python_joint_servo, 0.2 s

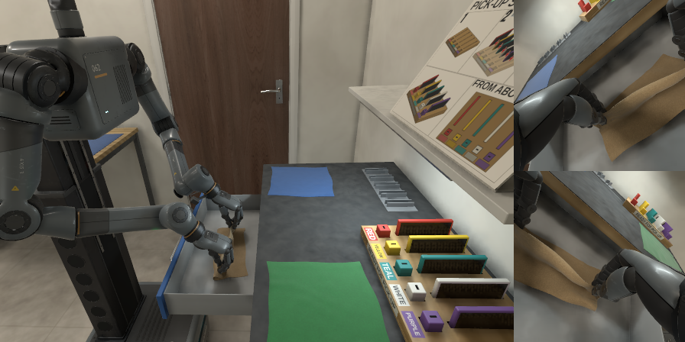R joints -16 23 -38 98 -22 -44 53, 409 -160 734, 1 1 -100, 100 -1 1, 0, tips 17 40 124, 24 53 125, 6 52 127, -13 47 121. L joints 8 25 -68 90 -22 -60 83, 418 31 735, 0 0 -100, -100 0 0, 0, tips 16 -40 125, 24 -55 126, 6 -54 127, -13 -47 121. Torso joints 759. Base. Camera 577 -812 1379, -6 89 -45, 100 4 -5
right.servo_j([-0.283, 0.405, -0.662, 1.714, -0.383, -0.762, 0.929])
right.gripper.move(0.000)
right.move_thumb(0.017, 0.040, 0.124)
right.move_index(0.024, 0.053, 0.125)
right.move_middle(0.006, 0.052, 0.127)
right.move_ring(-0.013, 0.047, 0.121)
left.servo_j([0.144, 0.438, -1.183, 1.575, -0.382, -1.044, 1.445])
left.gripper.move(0.000)
left.move_thumb(0.016, -0.040, 0.125)
left.move_index(0.024, -0.055, 0.126)
left.move_middle(0.006, -0.054, 0.127)
left.move_ring(-0.013, -0.047, 0.121)
torso.move(0.759)
base.move(0.000, 0.000, 0.000)

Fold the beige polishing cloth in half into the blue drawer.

right.servo_j([-0.286, 0.421, -0.661, 1.771, -0.357, -0.803, 0.909])
right.move_thumb(0.022, 0.076, 0.105)
right.move_index(0.022, 0.031, 0.115)
right.move_middle(0.006, 0.038, 0.118)
right.move_ring(-0.012, 0.048, 0.121)
left.servo_j([0.154, 0.465, -1.186, 1.636, -0.355, -1.077, 1.424])
left.move_thumb(0.022, -0.080, 0.106)
left.move_index(0.022, -0.032, 0.115)
left.move_middle(0.006, -0.039, 0.118)
